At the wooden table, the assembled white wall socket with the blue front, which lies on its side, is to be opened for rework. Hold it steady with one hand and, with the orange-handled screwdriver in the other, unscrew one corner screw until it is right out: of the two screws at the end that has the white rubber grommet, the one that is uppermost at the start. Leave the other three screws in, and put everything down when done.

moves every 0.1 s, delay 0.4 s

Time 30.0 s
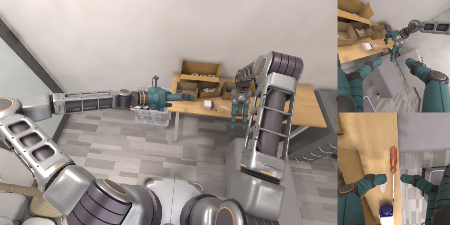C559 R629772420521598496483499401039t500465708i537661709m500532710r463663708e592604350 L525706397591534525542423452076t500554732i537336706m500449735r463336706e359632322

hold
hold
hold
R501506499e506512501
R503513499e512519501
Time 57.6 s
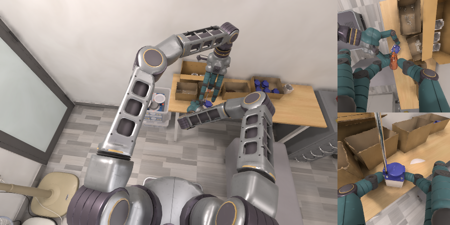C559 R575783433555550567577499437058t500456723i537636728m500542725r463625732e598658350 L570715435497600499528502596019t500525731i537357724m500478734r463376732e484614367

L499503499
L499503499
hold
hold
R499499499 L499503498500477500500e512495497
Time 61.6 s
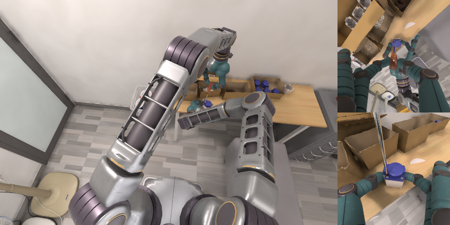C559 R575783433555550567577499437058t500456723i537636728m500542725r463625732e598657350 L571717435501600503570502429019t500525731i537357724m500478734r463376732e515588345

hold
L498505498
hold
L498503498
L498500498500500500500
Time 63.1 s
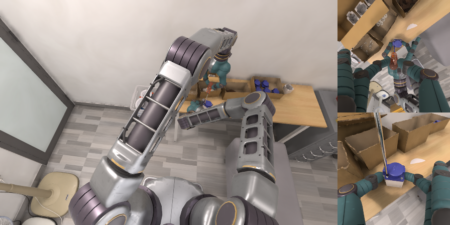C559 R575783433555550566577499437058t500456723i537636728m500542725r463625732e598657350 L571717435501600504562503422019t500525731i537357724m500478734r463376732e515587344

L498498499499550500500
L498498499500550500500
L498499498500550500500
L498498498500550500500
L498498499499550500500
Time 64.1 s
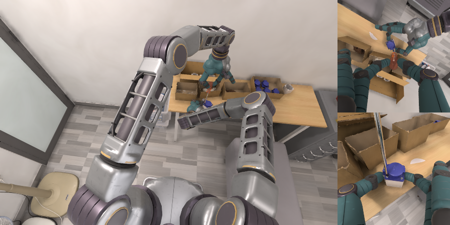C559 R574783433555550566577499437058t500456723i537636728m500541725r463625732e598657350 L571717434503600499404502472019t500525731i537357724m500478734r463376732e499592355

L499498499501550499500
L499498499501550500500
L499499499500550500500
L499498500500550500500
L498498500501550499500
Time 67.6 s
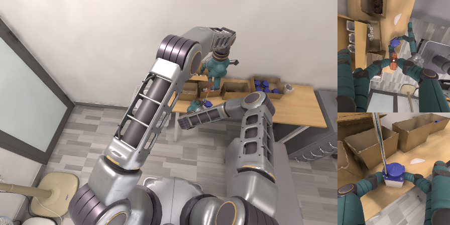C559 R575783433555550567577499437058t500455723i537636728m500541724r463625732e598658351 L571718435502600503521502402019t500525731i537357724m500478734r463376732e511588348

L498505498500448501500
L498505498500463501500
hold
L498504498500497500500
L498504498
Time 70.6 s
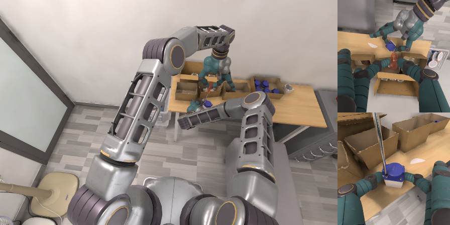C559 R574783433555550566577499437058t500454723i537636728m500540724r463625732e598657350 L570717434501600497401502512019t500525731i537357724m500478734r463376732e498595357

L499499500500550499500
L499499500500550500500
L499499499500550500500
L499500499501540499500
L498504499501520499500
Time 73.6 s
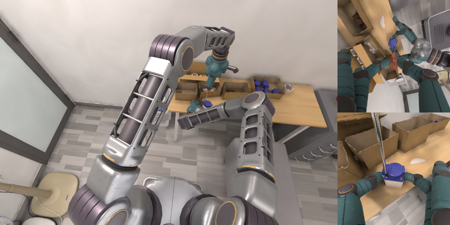C559 R574783433555550567578499437058t500454723i537636728m500540724r463625732e598658351 L571718435503600502463503407019t500525730i537357724m500478734r463376732e505588351

Rt500516495m500477492 L498505498500448500500
L498505498500448500500
L498505498500448501500
L498505499500449501500
L499505499500464500500
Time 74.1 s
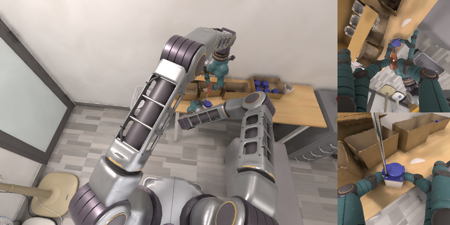C559 R575783433555550567578499437058t500454723i537636728m500540724r463625732e598658350 L571718435501600504556502417019t500525731i537357724m500478734r463376732e513587346

L498505499500485500500
hold
hold
L499501498
L499498498500503500500
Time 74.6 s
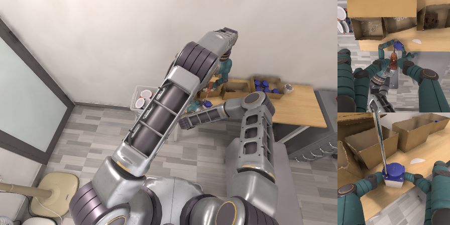C559 R574784433555550567577499437058t500455723i537636728m500540724r463625732e598658351 L571718435498600503600502492019t500525731i537357724m500478734r463376732e521590342

L499498498500520499500
L499498498500540499500t500484494i500501500m500528488
L498498499500550499500
L499498498500551499500i500502501
L499498499500550499500i500506503
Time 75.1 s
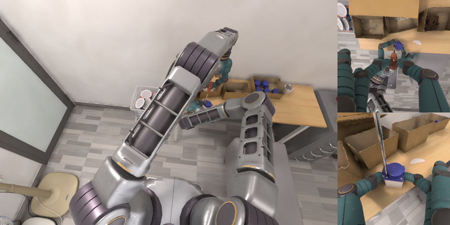C559 R574783433555550567577499437058t500455723i537636728m500540724r463625732e598658350 L570717435498600503600502491019t500525731i537357724m500478734r463376732e522590341

L499498498499550500500i500507504
L498498498499550500500
L498498499499550499500i500506503
L498498499499550499500
L497498499499550500500
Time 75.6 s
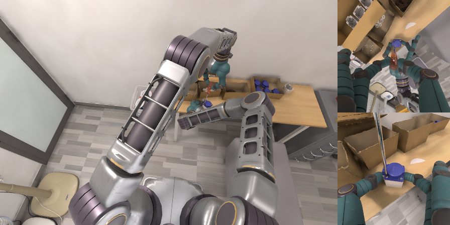C559 R574783433555550566577498437058t500455723i537636728m500540724r463625732e598658350 L571717435501600504556503417019t500525731i537360725m500478734r463376732e514586345

L498498498500550500500i500504502
L498498498500550499500
L498498498500550500500
L497498499500550500500i500503501
L499498499500550500500
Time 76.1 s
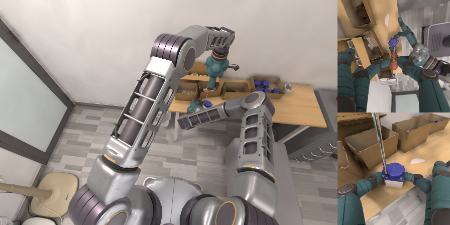C559 R575783433555550566577498437058t500455723i537636728m500540724r463625732e598658350 L571717434503600502463502407019t500525731i537369730m500478734r463376732e505588350

L498498499500550500500
L498499499500550500500i500502501
L498498500500550500500
L498498500500550500500
L498499499500550499500
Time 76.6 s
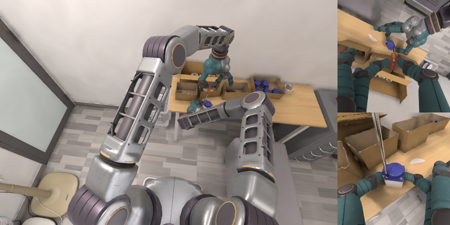C559 R574783433555550566577498437058t500455723i537636728m500540724r463625732e598658350 L570717434503600499402502479019t500525731i537374732m500478734r463376732e498592355

L498498499501550499500
L498498500501550499500
L499498500501550500500
L499498500501550500500
L499498499500549499500
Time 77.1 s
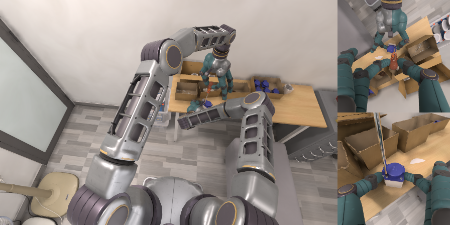C559 R574783433555550566577498437058t500455723i537636728m500540724r463625732e598657350 L570717434500600497428502569019t500525731i537375733m500478734r463376732e496599359

L498500499500534499500
L498504499500514499500
L500504499
hold
hold
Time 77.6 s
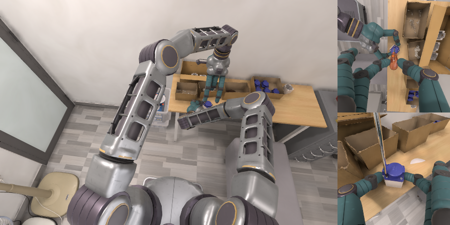C559 R574783433555550566577498437058t500455723i537636728m500540724r463625732e598658350 L570717435497600499516502599019t500525731i537375733m500478734r463376732e494602361

hold
L497504498500477500500
L497504497500456501500
L498504497500448501500
L499504497500447500500
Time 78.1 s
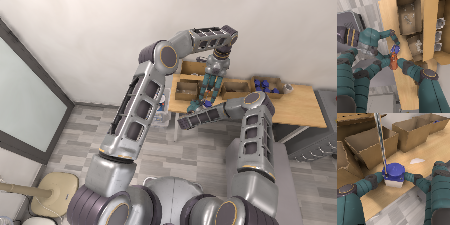C559 R575784433555550566577499437058t500455723i537636728m500540724r463625732e598658350 L570718435498600499529502596019t500525731i537375733m500478734r463376732e493603361

L498504498500447500500
L498505497499448501500
L499505497499448501500e507506499
L499505498500448501500
L498505497499448500500
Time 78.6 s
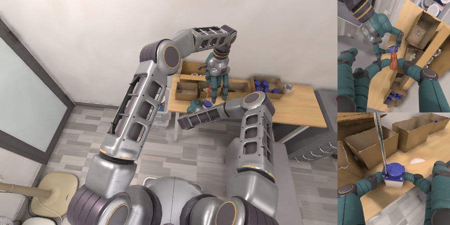C559 R575784433555550567577499437058t500455723i537636728m500540724r463625732e598658350 L570718435499600498459501591019t500525731i537375733m500478733r463376732e495599360

L498505497499448500500
L498505497499448500500
L499505497500448500500
L499505498500448500500
L499505498499447500500
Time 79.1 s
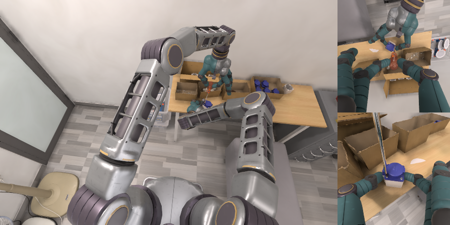C559 R575783433555550567578499437058t500455723i537636728m500541724r463625732e598658350 L570717435502600498402502518019t500525731i537375733m500478733r463376732e497595358

L499504498499448500500
L499504499499448501500
L499504498499448500500
L499504498500448500500
L498504499500449500500
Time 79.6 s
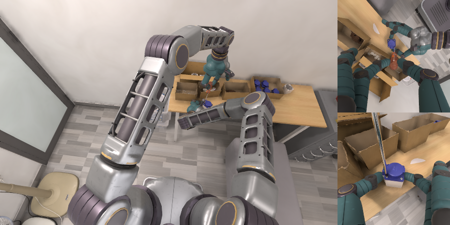C559 R575783433555550567578499437058t500455723i537636728m500541724r463625732e598658351 L571717435504600501431503428019t500525731i537375733m500478733r463376732e502590353

L499505498500449500500
L498504498500448501500
L498504498500448501500
L498505499500448500500
L498505499500448500500
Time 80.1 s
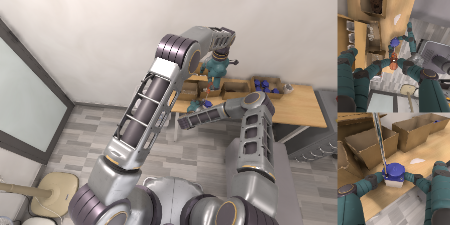C559 R575783433555550566577499437058t500455723i537636728m500541724r463625732e598658351 L571717435502600503521502402019t500525731i537375733m500478733r463376732e510587348

L497505499500449501500
L498505498501464501500
L499505498501484500500
hold
hold
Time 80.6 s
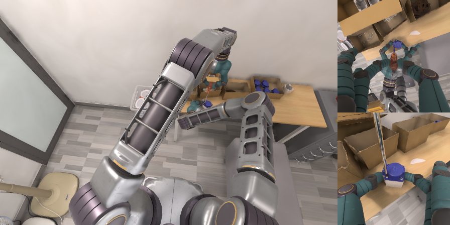C559 R575783433555550567578499437058t500455723i537636728m500541724r463625732e598658351 L571717435500600503593501462019t500525731i537375733m500478733r463376732e518589343

L498502498
L498500498500503500500
R499498499499500499500 L498500498500521500500
L498500498500541500500
L498500498500550500500
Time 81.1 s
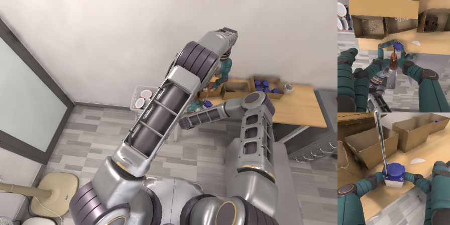C559 R575783433555550567577499437058t500455723i537636728m500541724r463625732e598658351 L571717435499600503600501494019t500525731i537375733m500478733r463376732e521589341

L499500498499551500500
L499499498499551500500
L499499498499551499500
L498499498499550499500
L497499499500550499500
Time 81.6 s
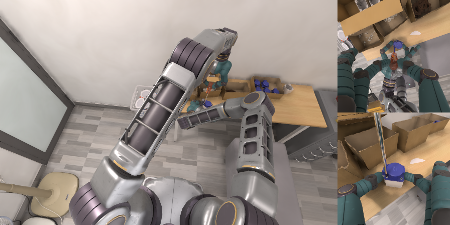C559 R574783433556550566577498437058t500455723i537636728m500541724r463625732e598657350 L571717435500600504584503445019t500525731i537375733m500478733r463376732e517587343

L498499498500550499500
L498499498499550500500
L497500499499550500500
L498499499500550500500
L498499498500550500500
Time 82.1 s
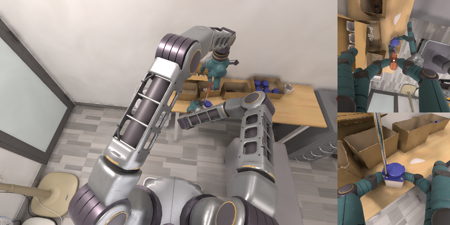C559 R574783433556550566577498437058t500455723i537636728m500541724r463625732e598657350 L571717435502600503501503400019t500525731i537375733m500478734r463376732e508587348

L498499499500550500500
L498499499500550500500
L498499499500550499500
L497499499500550500500
L498499500500550500500
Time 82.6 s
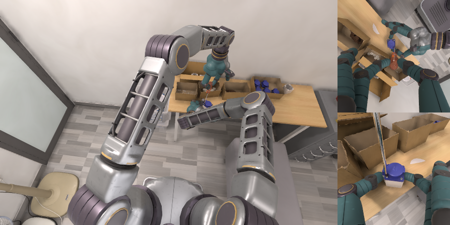C559 R574783433555550566577498437058t500455723i537636728m500541724r463625732e598657350 L571717434503600500418502443019t500525731i537375733m500478734r463376732e501590354

L498499499500550500500
L498499499501550499500
L498499500501550499500
L498499500500550500500
L499499500500550500500
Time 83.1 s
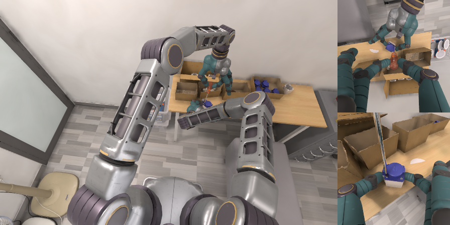C559 R575783433556550566577498437058t500455723i537636728m500541724r463625732e598657350 L570717434501600497407502536019t500525731i537375733m500478734r463376732e497596358

L499499499501550499500
L498499499501549499500
L499501499500534499500
L499505499500514500500
L499506499
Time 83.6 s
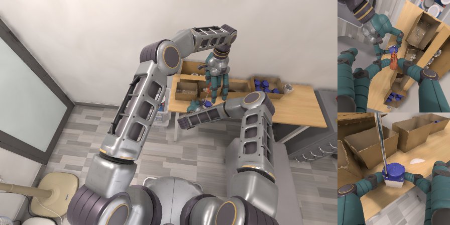C559 R575783433556550566577498437057t500455723i537636728m500541724r463625732e598657350 L570717434498600497478502598019t500525731i537375733m500478734r463376732e495601360

hold
hold
L498505498500478500500
L498505498500458500500
L498505498500450500500
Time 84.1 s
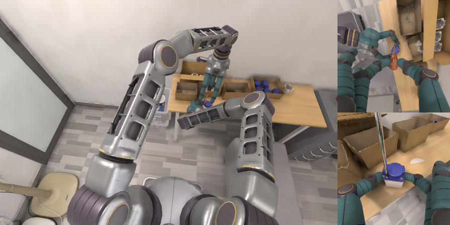C559 R575783433556550566577498437058t500455723i537636728m500541724r463625732e598658351 L570717435497600499529502596019t500525731i537375733m500478733r463376732e494602361

L498505498500449500500
L498505497500449500500
L498505497499449501500
R499498499500500499500 L498505497499449501500e507505499
L499505498500449500500
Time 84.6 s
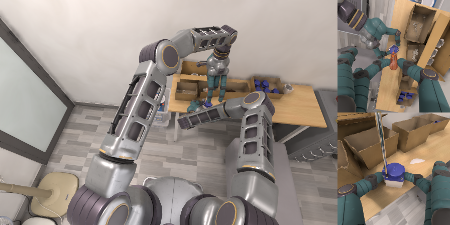C559 R575783433555550566578498437057t500455723i537636728m500541724r463625732e598657351 L570717435498600498480501598019t500525731i537375733m500478733r463376732e495601360

L499505497500456500500
L498505497499475500500
L499505497499492500500
L498505498
hold
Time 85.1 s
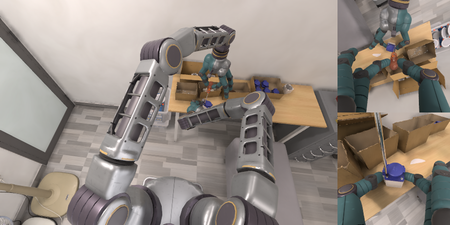C559 R575784433555550567578498437057t500455723i537636728m500541725r463625732e598657351 L570717435501600498409502541019t500525731i537375733m500478733r463376732e496596358

L498505498500492500500
L499504497500473500500
L500504497500455500500
L499504498499448501500
L499504498499447500500
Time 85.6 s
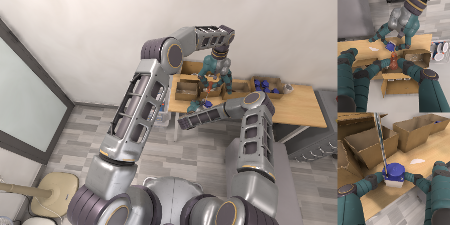C559 R575784433555550567578498437057t500455723i537636728m500541725r463625732e598657350 L570717435502600498402502521019t500525731i537375733m500478733r463376732e497596358

L499503498500447500500
L499503498500447500500
L499504499500448500500
L499504499500450500500
L498503498500466500500
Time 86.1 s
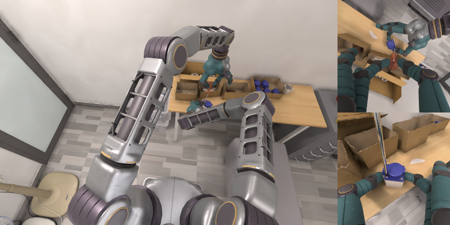C559 R575783433555550567578498437057t500455723i537636728m500541725r463625732e598658351 L571717434503600499414502448019t500525731i537375733m500478733r463376732e500591354

L498504498500486500500
hold
hold
L498504498500478500500
L498504499500456500500
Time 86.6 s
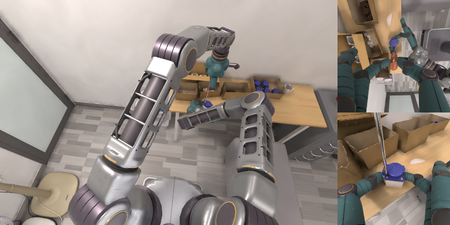C559 R574783433555550567578498437057t500455723i537636728m500541725r463625732e598658351 L571717435503600502485503401019t500525731i537375733m500478733r463376732e507587350

L498504499500447500500
L499504499500447500500
L498504499500447501500
L498504498500447501500
L498504498500447500500
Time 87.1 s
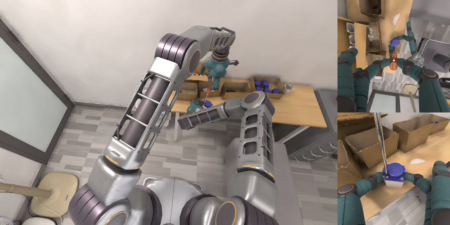C559 R575783433555550567578498437057t500455723i537636728m500541725r463625732e598657351 L571717435502600503518503402019t500525731i537375733m500478733r463376732e510587348

L498504499501448500500
R499498500 L498503499501462501500
L499503498500482501500
L499503498500496500500
hold
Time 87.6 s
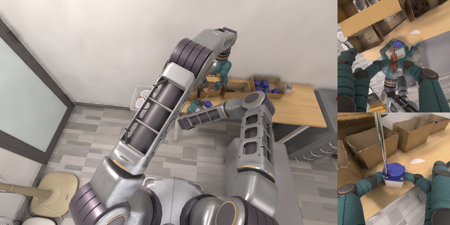C559 R574783433555550567578498437057t500455723i537636728m500541725r463625732e598657351 L570717435500600503592502460019t500525731i537375733m500478733r463376732e518589343

L498503499
L498502499
L498500499
L498499499500513500500
L499499499500533500500
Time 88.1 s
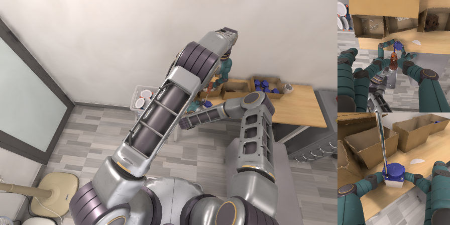C559 R574783433555550567578498437057t500455723i537636728m500541724r463625732e598658351 L570717435498600503600502494019t500525731i537376733m500478733r463376732e522590341

L499499499500547499500
L499499498500551499500
L498499499500551499500
L499499498500550499500
L498499498499550500500
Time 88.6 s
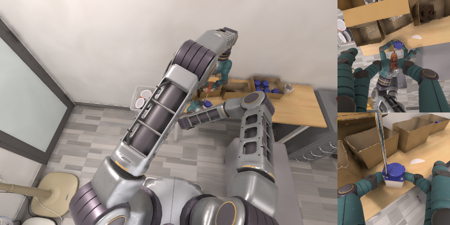C559 R574783433555550567578497437057t500455723i537636728m500541724r463625732e597657351 L571717435499600503592503461019t500525731i537375733m500478733r463376732e520589342

L498499499499550500500
L498499499499550499500
L497499499499550499500
L498498498500550500500
L499498499500550500500
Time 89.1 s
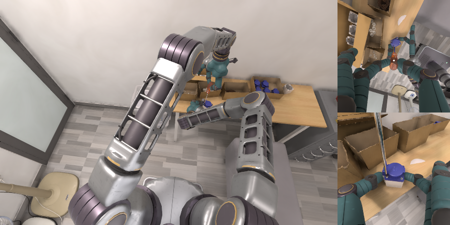C559 R574783433555550567578497437057t500455723i537636728m500541724r463625732e598657351 L571717435502600503519503402019t500525731i537376733m500478734r463376732e511586346

L498499498500550500500
L497499499500550500500
L498498499500550499500
L498498499500550500500
L498499499500550500500
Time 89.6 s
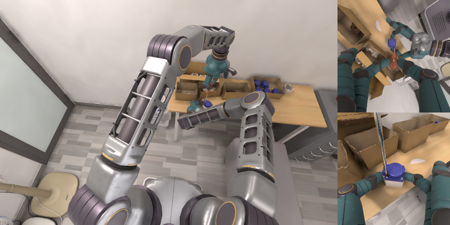C559 R574783433556550566578497437057t500455723i537636728m500541724r463625732e598657350 L571717434503600500429502430019t500525731i537375733m500478734r463376732e503589352

L499498499500550500500
L498498500500550500500
L498499500500550499500
L498499499500550499500
L498498499501550499500
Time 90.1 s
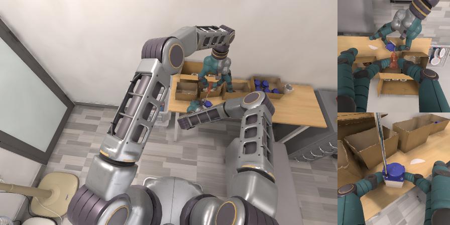C559 R575783433555550566578497437057t500455723i537636728m500541724r463625732e598657350 L570717434501600497402502520019t500525731i537376733m500478734r463376732e497594357

L499498499501550499500
L499498499501550499500
L499499500500550500500
L499500500500542500500
L499505499500522499500
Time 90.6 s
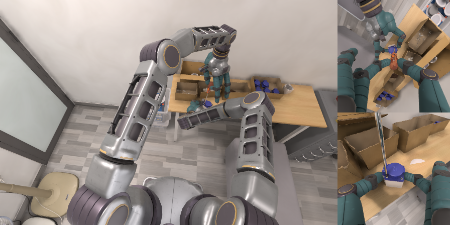C559 R575783433556550566578497437057t500455723i537636728m500541724r463625732e598657350 L570717434499600497461502592019t500525731i537376733m500478734r463376732e495600359

L499508498
hold
R499498499500500500500 L498507498
hold
hold
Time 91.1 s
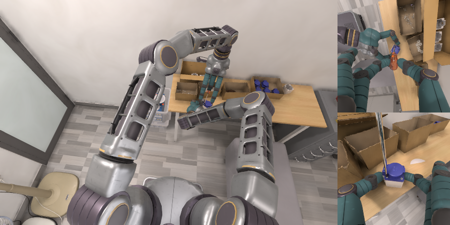C559 R575783433556550566578497437057t500455723i537636728m500541724r463625732e598657351 L570718435497600499530502595019t500525731i537376733m500478733r463376732e494602361

L498507498500478500500
L498507498500456500500
L498507497500447501500e507508500
L498507497499447501500e507507499
R499498500 L498507497499448500500e508504499
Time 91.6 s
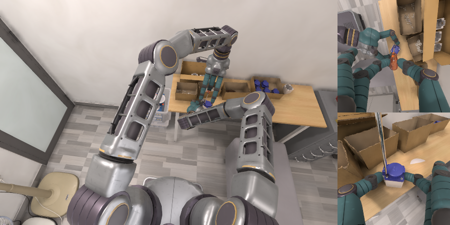C559 R575784433555550567578498437057t500455723i537636728m500541724r463625732e598658351 L570718435498600499525501597018t500525731i537376733m500478733r463376732e493602361

L498507497500448500500e507502499
L498507496500448501500
L498508497499448501500
R499498499 L498508498499448500500
L499508497499448500500
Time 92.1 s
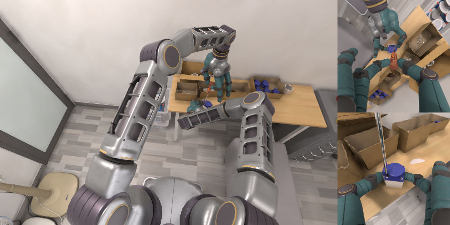C559 R575783433555550567578498437057t500455723i537636728m500541724r463625732e598658351 L570718435500600498435502576018t500525731i537376733m500478733r463376732e495600360

L499508497499448500500
L499507497499448501500
L498507498499448501500
L498508498500448500500
L498508498500449500500
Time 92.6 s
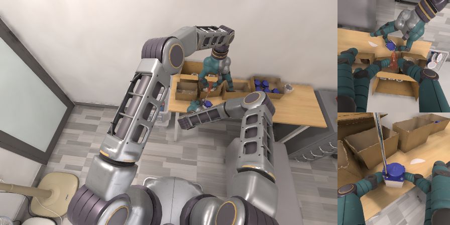C559 R575783433555550567578498437057t500455723i537636728m500541724r463625732e598657351 L571717435503600499401503488018t500525730i537375733m500478733r463376732e498594357

L497508498499449500500
L498508498499448500500
L498508498500448500500
L498508498500448501500
L498509498500448501500
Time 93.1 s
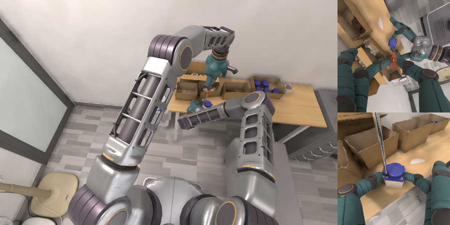C559 R575783433555550567578498437057t500455723i537636728m500541724r463625732e598657351 L571717435503600501454503411018t500525730i537375733m500478733r463376732e503589352

L498509498500448500500
L497509498500448500500
L497508499500448500500
L498508499500448501500
L497508498500449501500
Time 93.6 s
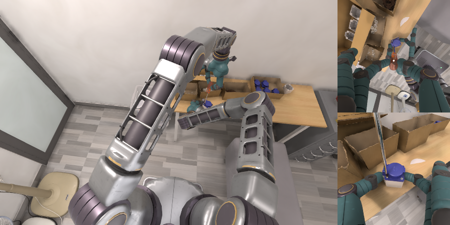C559 R575783433555550567578498437057t500455723i537636728m500541724r463625732e598657351 L571717435501600503548502412018t500525730i537375733m500478733r463376732e512588347

L498508498501464500500
L497508498501485500500
hold
L498508498
L498508498500499500500
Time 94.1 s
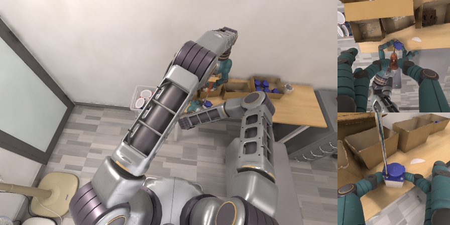C559 R575783433555550567578498437057t500455723i537636728m500541724r463625732e598657351 L571717436499600503599502488018t500525730i537375733m500478733r463376732e520590342

L498508498500494500500
L497508498500487500500
L497508498499483500500
L497508498499482500500
L498508498500487500500
